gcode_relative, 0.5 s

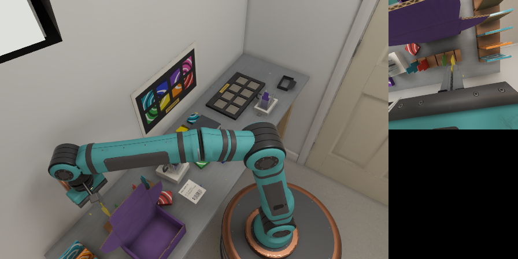R 721 -135 213, -8 12 -99, 82 57 0, 2. Base. Camera 519 373 1073, -18 -62 -77, -94 34 -5

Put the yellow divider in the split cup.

G91 G1 X-87.4 Y-37.5 Z54.1 A0.0 B0.0 C0.0 S0.1
